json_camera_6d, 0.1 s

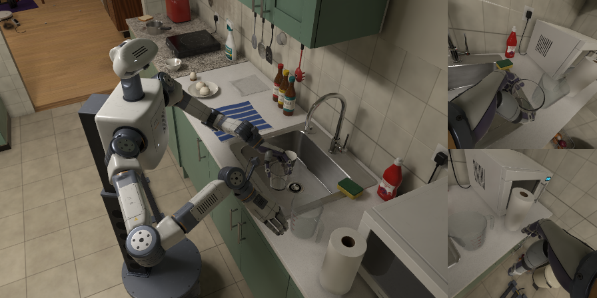R 161 233 1220, 25 61 75, 77 34 -53, 92, tips 15 -7 124, 21 97 127, 4 102 125, -12 101 122, -27 98 106. L 225 96 1466, 17 97 -19, -98 15 -13, 69, tips 14 -3 125, 21 -87 126, 4 -87 125, -13 -82 121, -27 -88 110. Base. Camera 2106, -2 -76 -65
{"right": {"position": [0.161, 0.233, 1.220], "rotation": [0.583, -0.713, 0.390, 0.775, 0.342, -0.532], "gripper": 0.092, "thumb": [0.015, -0.007, 0.124], "index": [0.021, 0.097, 0.127], "middle": [0.004, 0.102, 0.125], "ring": [-0.012, 0.101, 0.122], "little": [-0.027, 0.098, 0.106]}, "left": {"position": [0.225, 0.096, 1.466], "rotation": [0.097, -0.205, -0.974, -0.980, 0.149, -0.129], "gripper": 0.069, "thumb": [0.014, -0.003, 0.125], "index": [0.021, -0.087, 0.126], "middle": [0.004, -0.087, 0.125], "ring": [-0.013, -0.082, 0.121], "little": [-0.027, -0.088, 0.110]}, "base": [0.000, 0.000, 0.000]}

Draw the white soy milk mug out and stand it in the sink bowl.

{"right": {"position": [0.161, 0.231, 1.222], "rotation": [0.583, -0.711, 0.394, 0.775, 0.341, -0.533], "gripper": 0.092, "thumb": [0.015, -0.008, 0.125], "index": [0.021, 0.102, 0.125], "middle": [0.004, 0.102, 0.125], "ring": [-0.012, 0.101, 0.122], "little": [-0.028, 0.101, 0.104]}, "left": {"position": [0.224, 0.093, 1.468], "rotation": [0.097, -0.208, -0.973, -0.980, 0.149, -0.129], "gripper": 0.054, "thumb": [0.015, -0.035, 0.122], "index": [0.021, -0.070, 0.124], "middle": [0.004, -0.076, 0.124], "ring": [-0.013, -0.078, 0.122], "little": [-0.028, -0.089, 0.110]}, "base": [0.005, -0.009, -0.041]}
